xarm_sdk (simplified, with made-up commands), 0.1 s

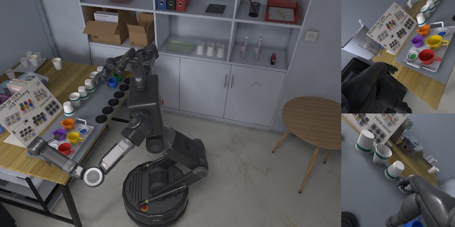R 382 -523 856, 0 -1 -100, 98 -19 0, 89, tips 15 -5 124, 23 99 125, 6 98 125, -10 40 66, -21 39 59. L 569 248 935, 0 0 -100, -65 76 0, 96, tips 15 12 123, 21 -106 124, 4 -106 125, -13 -107 122, -28 -104 102. Base. Camera -85 1235 2094, -3 -75 -66, -100 5 -1
right.set_servo_cartesian([381.8, -523.0, 856.0, 179.8, 0.5, 79.1])
right.set_gripper_position(790)
right.move_thumb(14.6, -5.5, 124.1)
right.move_index(23.5, 98.9, 125.4)
right.move_middle(6.4, 98.4, 125.4)
right.move_ring(-9.7, 39.9, 66.0)
right.move_little(-21.4, 39.0, 59.4)
left.set_servo_cartesian([568.9, 247.7, 935.1, -179.9, -0.2, -139.8])
left.set_gripper_position(850)
left.move_thumb(15.1, 12.0, 123.1)
left.move_index(21.1, -105.7, 124.2)
left.move_middle(4.0, -106.2, 125.3)
left.move_ring(-12.5, -106.9, 121.5)
left.move_little(-28.1, -104.4, 102.2)
base.move(0.0, 0.0, 0.0)

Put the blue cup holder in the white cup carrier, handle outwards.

right.set_servo_cartesian([360.9, -564.8, 856.2, 179.8, 0.5, 64.6])
right.move_thumb(14.7, -6.0, 124.1)
right.move_index(23.4, 98.5, 125.3)
right.move_middle(6.3, 98.6, 125.4)
right.move_ring(-9.8, 40.2, 65.8)
right.move_little(-20.8, 39.2, 58.8)
left.set_servo_cartesian([569.0, 247.7, 935.2, -179.8, -0.2, -139.8])
